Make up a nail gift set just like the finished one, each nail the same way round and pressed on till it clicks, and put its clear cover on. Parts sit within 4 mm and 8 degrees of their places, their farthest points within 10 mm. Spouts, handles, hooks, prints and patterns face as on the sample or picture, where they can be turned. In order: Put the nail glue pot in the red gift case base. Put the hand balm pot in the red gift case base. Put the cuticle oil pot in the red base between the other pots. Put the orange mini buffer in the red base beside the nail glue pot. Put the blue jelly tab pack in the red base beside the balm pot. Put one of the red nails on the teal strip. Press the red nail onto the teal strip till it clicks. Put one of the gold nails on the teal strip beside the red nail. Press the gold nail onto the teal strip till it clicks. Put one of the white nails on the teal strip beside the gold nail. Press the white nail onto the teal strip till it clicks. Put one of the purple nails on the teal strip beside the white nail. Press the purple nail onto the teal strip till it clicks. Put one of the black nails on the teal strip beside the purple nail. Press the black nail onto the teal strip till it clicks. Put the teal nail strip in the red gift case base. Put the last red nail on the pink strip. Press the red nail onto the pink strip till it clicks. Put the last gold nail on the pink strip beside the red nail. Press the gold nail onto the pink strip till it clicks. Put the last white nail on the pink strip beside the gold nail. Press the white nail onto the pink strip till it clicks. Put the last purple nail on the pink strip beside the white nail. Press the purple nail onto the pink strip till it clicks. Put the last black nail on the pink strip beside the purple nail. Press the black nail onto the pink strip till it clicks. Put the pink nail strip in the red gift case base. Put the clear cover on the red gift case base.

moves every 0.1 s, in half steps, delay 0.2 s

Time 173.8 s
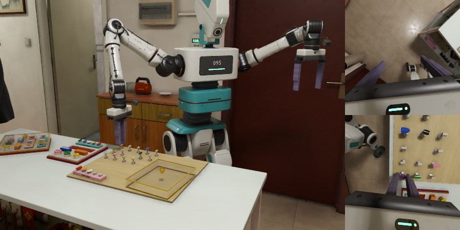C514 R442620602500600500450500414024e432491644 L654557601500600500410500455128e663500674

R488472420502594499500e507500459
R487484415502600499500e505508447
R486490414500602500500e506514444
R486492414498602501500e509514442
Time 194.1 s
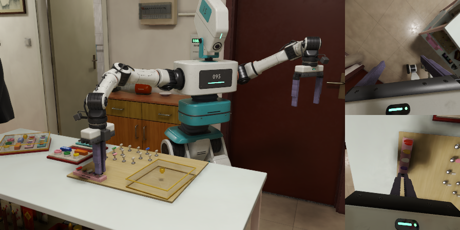C514 R436622522500600500548500587000e444540596 L654574601500600500410500455128e663518675

hold
R500504500
R500508500
R500508500
R499504498
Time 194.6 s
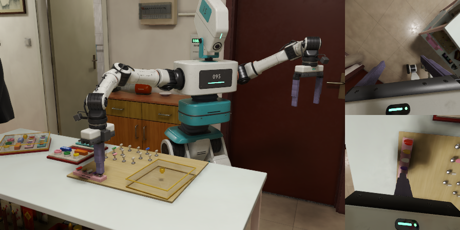C514 R436623522500600500549500587000e444540595 L654574601500600500410500455128e663518675

R499504498
hold
R500504500
hold
R500506500
R500514500
R500524500
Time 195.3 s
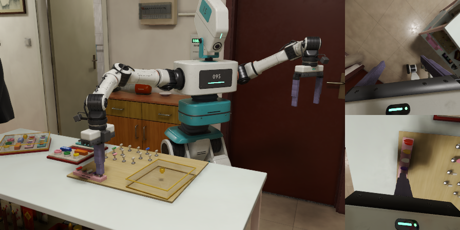C514 R436623522500600500549500587000e445541595 L654574601500600500410500455128e663518675

R500538500
R500548500e510506490
R498550501
R498546501
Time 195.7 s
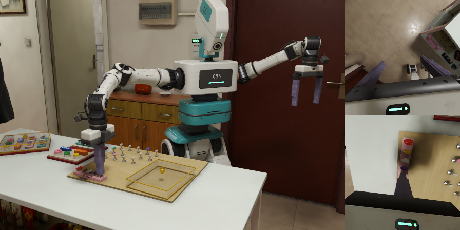C514 R436624522499600499549502587000e446540594 L654574602500600499410500456128e663518675

R498534501
R498520501
R498512501
R500506500
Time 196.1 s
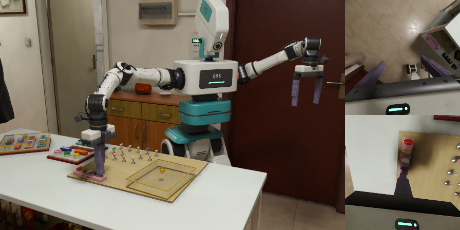C514 R436624522499600499549501587000e446540594 L654574601500600500410500455128e663518675

R500504500
R498504501 L499500498
L499500498
hold
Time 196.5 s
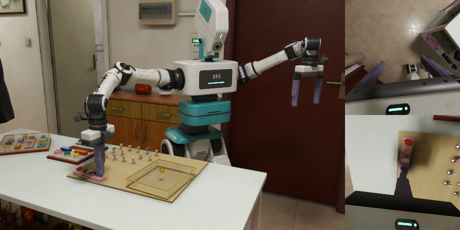C514 R436623522500600500548500587000e445539595 L654574601500600500410500455128e663518675

R498502501
R498486501
R491470505502500499540
R462472521500500500540
R435488536500502500540
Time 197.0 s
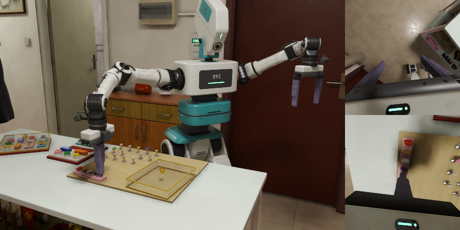C514 R435620522500600500548500587000e445538596 L653574601500600500410500455128e663518674

R444508531500502500540
R467520518500500500521 L500500500
R486516508
hold
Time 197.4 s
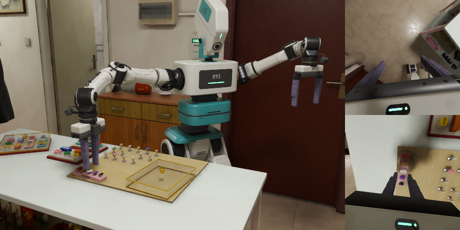C514 R425620528500600500549500587046e438540601 L653574601500600500410500455128e663518674

hold
hold
R502508499
R500516500
R500522500
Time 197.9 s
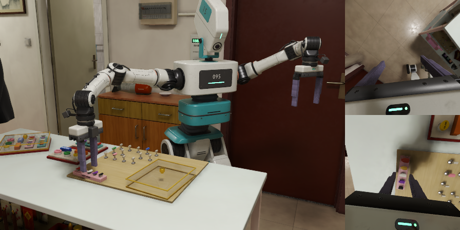C514 R424621529500600500549500587046e438541601 L653574601500600500410500455128e663518674

R500524500
R500520500
R500514500500500500484
R500508500
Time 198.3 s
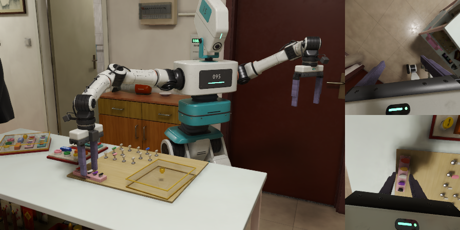C514 R424626529500600500549500587046e439542601 L653574601500600500410500455128e663518674

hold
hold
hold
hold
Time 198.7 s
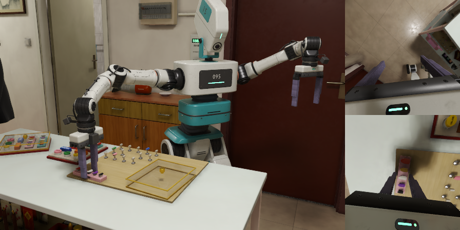C514 R424628529500600500549500587035e439543600 L653574601500600500410500455128e663518674

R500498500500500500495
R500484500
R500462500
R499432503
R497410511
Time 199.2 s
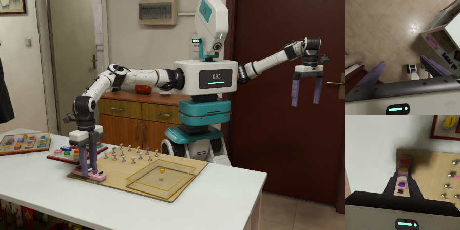C514 R424624529500600500549500587036e438541601 L653574601500600500410500455128e663518674

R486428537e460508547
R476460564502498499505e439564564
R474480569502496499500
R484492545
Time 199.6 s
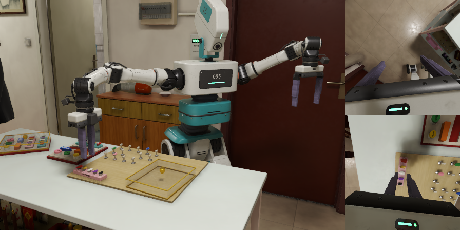C514 R421609536500600499548500588030e430545611 L654574601500600500410500455128e663518674

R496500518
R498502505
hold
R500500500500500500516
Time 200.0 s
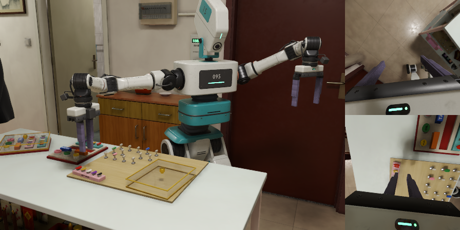C514 R419607542500600500547500588031e427555615 L654574601500600500410500455128e663518674

R502496495
R505488488
R510498472500504500500
R516520450500506500500
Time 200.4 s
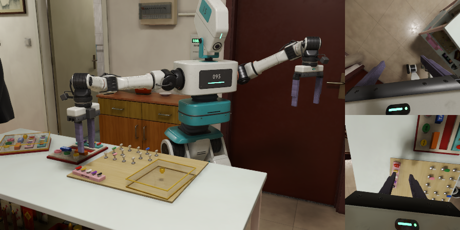C514 R419606541500600500547500588047e427552614 L653574601500600500410500455128e663518674

R515544448500506500500
R512564459500504500500
R507564476
R501546490497502499500
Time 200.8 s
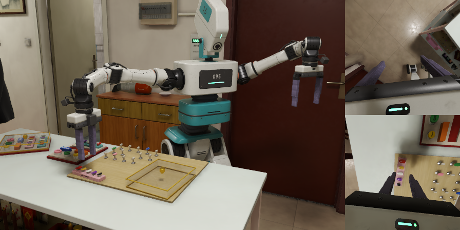C514 R422615531500600501551499586047e436540604 L654574601500600500410500455128e663518674

R501522497
R500508500
hold
hold
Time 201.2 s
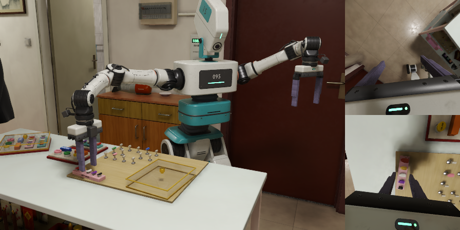C514 R422621530500600500552500586047e437542603 L653574601500600500410500455128e663518675

hold
hold
hold
R502500499
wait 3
R499508498
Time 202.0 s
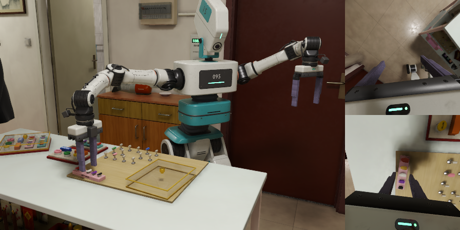C514 R423621530500600500552500586047e437542603 L653574601500600500410500455128e663518674

R499516498
R500522500
R500522500
R500520500
R500516500500500500484
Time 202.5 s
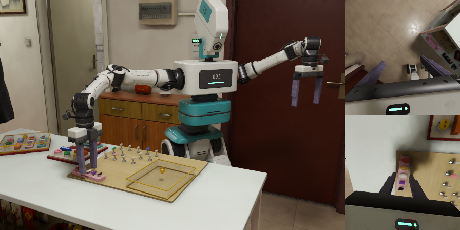C514 R423625530500600500552500586047e437543602 L653574601500600500410500455128e663518674

hold
R500502500
hold
hold
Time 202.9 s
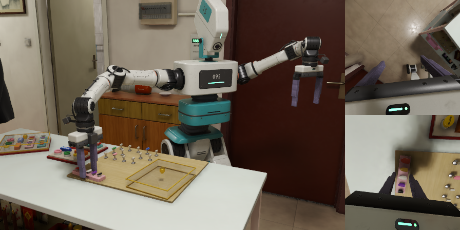C514 R423628530500600500552500586047e438543601 L653574601500600500410500455128e663518674

hold
hold
hold
hold
hold
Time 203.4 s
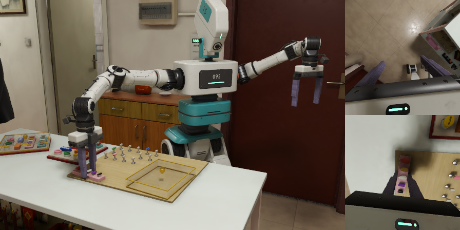C514 R423628530500600500552500586035e438543601 L653574601500600500410500455128e663518674

R500498500500500500495
R500484500
R500464500
R499432503
R497410511
R486428537500498500500
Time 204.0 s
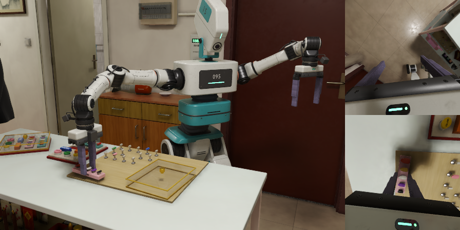C514 R422622530500600500552500586035e437541603 L653574601500600500410500455128e663518674

R475460562503496501500e446558564
R474480569502496499500e452608554
R477486565503498501500e474608544
R479492562503498501500e490586531
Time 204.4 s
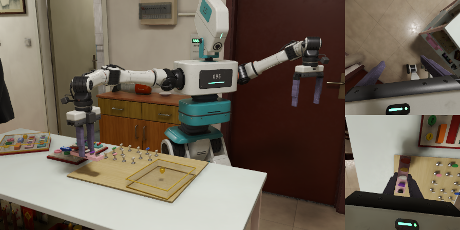C514 R419608539500600499550501587035e427553615 L653574601500600500410500455128e663518674

R475496562e495566528
R476498559503498501500e491542537
R477502561503496501500e482516549
R477502561e478502556
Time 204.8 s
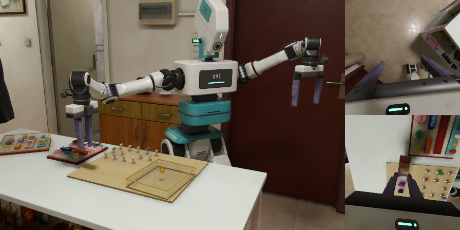C514 R414606553501600499549501587035e425569622 L653574601500600500410500455128e663518674

R477500561e481500556
R476502564502496499500e483502560
R469506584500494500500e482506579
R460510605500496500500e485510597
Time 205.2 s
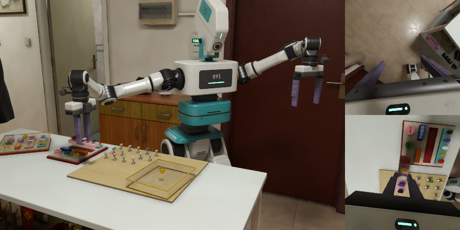C514 R408607567500600500546500589035e421570635 L653574601500600500410500455128e663518674

R456518614500496500500e495518601
R458530610502496499500
R467552589503496501500
R476566564
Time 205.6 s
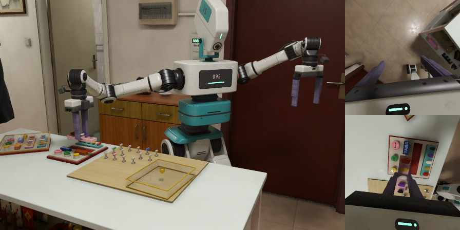C514 R400610588500600499544501590035e420574657 L653574601500600500410500455128e663518674

R486560533
R496544509
R500522500
R502506499
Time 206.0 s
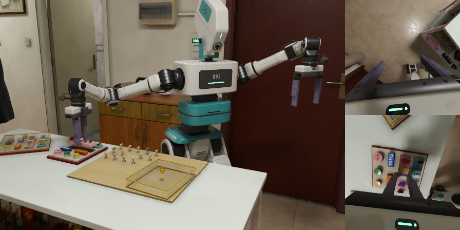C514 R396622599500600500542500591035e422580665 L653574601500600500410500455128e663518674

hold
R500500500
hold
R500504500500498500500
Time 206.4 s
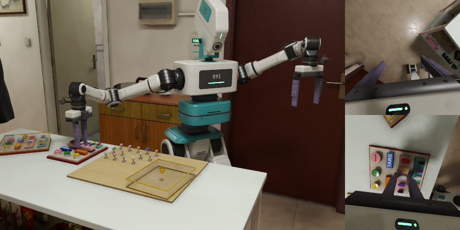C514 R396624599500600500542500591035e422580666 L653574601500600500410500455128e663518674

R500508500
R500510500
R500512500
R500510500
R500508500
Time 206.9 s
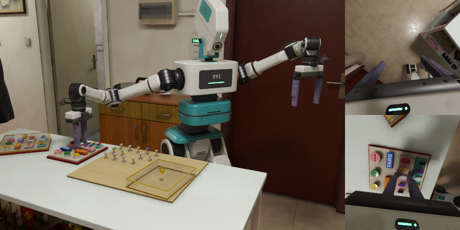C514 R396626599500600500542500591035e423581666 L653574601500600500410500455128e663518674

hold
R500502500
hold
hold
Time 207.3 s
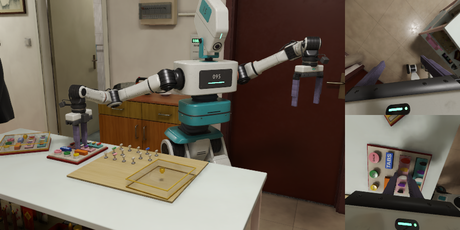C514 R396627599500600500542500591035e423581666 L653574601500600500410500455128e663518674

R500502500500500500510
R500502500500500500507
hold
hold
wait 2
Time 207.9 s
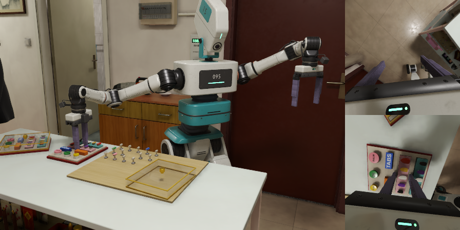C514 R396628599500600500542500591045e423581666 L653574601500600500410500455128e663518674

R500492500
R500476500
R504450495
R512422489
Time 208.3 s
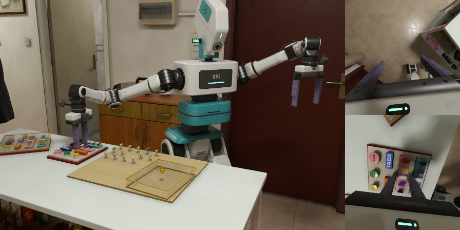C514 R396625599500600500542500591042e423581666 L653574601500600500410500455128e663518674

R535422472500500500492e483460470
R565446448e484458463
R586468429e488470449
R594480423e492476436
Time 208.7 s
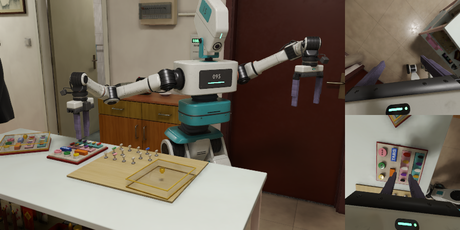C514 R404610593500600500542500591034e420574660 L653574601500600500410500455128e663518674

R597488423e498482426
R597490423e504490420
R596492422
R596494422
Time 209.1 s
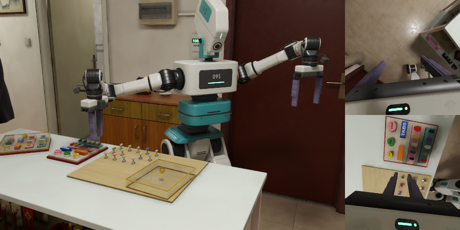C514 R425607576499600500542500591034e419570644 L653574601500600500410500455128e663518674

R597496423
R597500423e522462417
R596502422
R595500420499500498500
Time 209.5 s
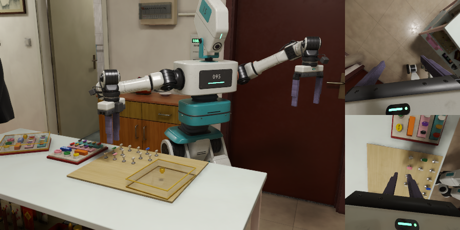C514 R446606559499600501542500591034e422562625 L653574601500600500410500455128e663518674

R596504422
R596506422e558420420
R596510422e570416424
R595510420e585420427
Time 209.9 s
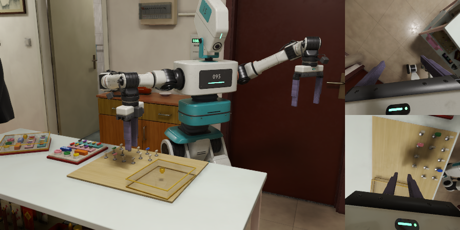C514 R468607542499600502542499591034e433545607 L653574601500600500410500455128e663518675

R590516423e598438430
R585522427e604456436
R570526441e589476450
R545526461e559490470
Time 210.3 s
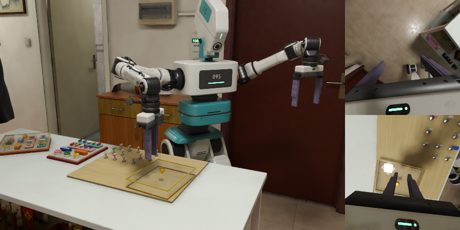C514 R487610525499600501542499591034e454531591 L654574601500600500410500455128e663518674

R519522480
R505510493
R501502497
hold
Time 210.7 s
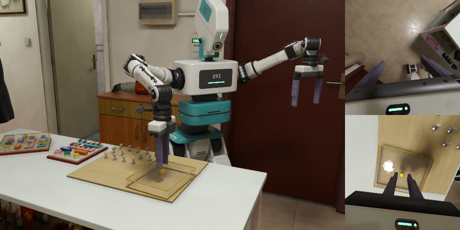C514 R493615520500600501542499591034e463530586 L653574601500600500410500455128e663518674

hold
R499508498
R499516498
R500520500
R500520500e504500500
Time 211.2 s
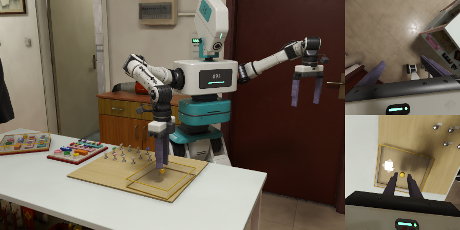C514 R494616520500600500542500591034e463531586 L653574601500600500410500455128e663518674

R500518500e508498498
R502514499500500500478e508498498
Re505500497
hold
